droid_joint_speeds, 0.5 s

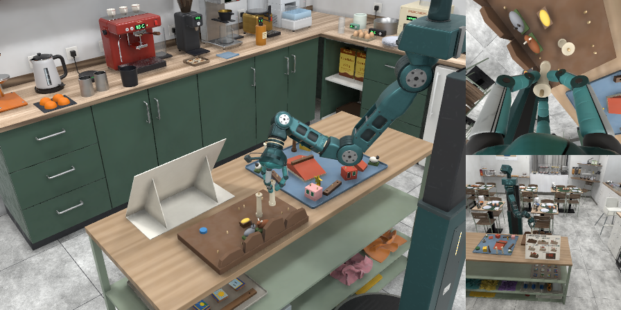R joints -39 25 96 44 -102 121, 367 346 188, -3 8 -100, 42 -90 -8, 14, tips 0 -15 152, 14 8 152, -13 7 152. Torso joints 790. Base. Camera -636 1324 1111, 68 -54 -49, -64 -77 -4

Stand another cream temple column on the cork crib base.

[-0.07, -0.11, -0.27, -0.02, 0.24, -0.29, 1.00, 0.000, 0.000, 0.000, 0.000, 0.000, 0.000, -0.003, 0.000, 0.001, 0.000, 0.000, 0.000, 0.000]
